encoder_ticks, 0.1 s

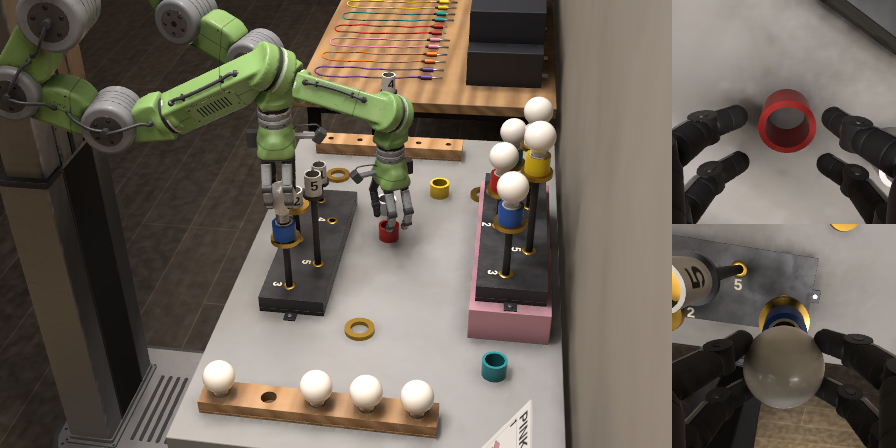R joints -6 -37 91 61 114 155 -159, 426 -159 249, -1 0 -100, 18 -98 0, 40, tips 19 -28 146, 18 28 146, -18 27 146, -18 -28 146. L joints -12 27 26 28 30 -98 -18, 598 83 53, 0 0 -100, -50 87 0, 49, tips 19 33 146, 18 -32 146, -18 -33 146, -18 33 146. Torso joints 803. Base. Camera 822 -1516 1121, -18 81 -56, 98 19 -4
1974,1625,3084,2744,3347,3807,234,40,19,-28,146,18,28,146,-18,27,146,-18,-28,146,1906,2357,2341,2372,2387,939,1845,49,19,33,146,18,-32,146,-18,-33,146,-18,33,146,803,0,0,2048

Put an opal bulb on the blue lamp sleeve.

1974,1630,3067,2753,3354,3799,241,25,19,-19,144,18,15,143,-18,15,143,-18,-15,143,1906,2356,2342,2372,2387,938,1845,49,19,33,146,18,-33,146,-18,-33,146,-18,33,146,803,0,0,2048
